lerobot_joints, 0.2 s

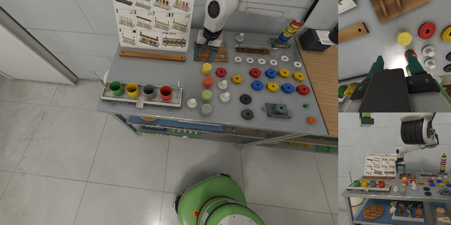R joints 57 83 -105 73 -93 73 -125, 852 -168 114, 0 0 -100, -60 -80 0, 66. Torso joints 489. Base. Head -24 69. Camera 493 172 584, 33 -15 -93, -41 -91 0
{"j1.pos": 57.3, "j2.pos": 82.6, "j3.pos": -104.9, "j4.pos": 73.3, "j5.pos": -92.8, "j6.pos": 73.5, "j7.pos": -125.5, "grip.pos": 70, "t1.pos": 488.7, "forward.pos": 0.0, "left.pos": 0.0, "turn_left.pos": 0.0, "pan.pos": -24.0, "tilt.pos": 68.7}

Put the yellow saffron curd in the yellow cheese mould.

{"j1.pos": 59.2, "j2.pos": 81.1, "j3.pos": -105.8, "j4.pos": 68.4, "j5.pos": -92.6, "j6.pos": 72.1, "j7.pos": -137.9, "grip.pos": 70, "t1.pos": 488.6, "forward.pos": -0.1, "left.pos": 0.1, "turn_left.pos": 0.0, "pan.pos": -24.0, "tilt.pos": 68.7}
